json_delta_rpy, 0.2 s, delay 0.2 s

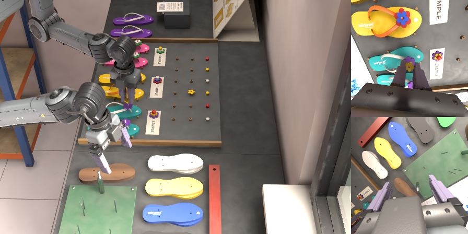R 544 -89 1005, 23 8 -97, 1 -100 -8, 94. L 353 239 886, 0 0 -100, 99 17 0, 20. Base. Camera 1195 -847 2080, -37 62 -69, 87 50 -1

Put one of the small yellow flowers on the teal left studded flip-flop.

{"left": {"position": {"x": -0.1, "y": -0.2, "z": -4.1}, "grip": 0.17}}
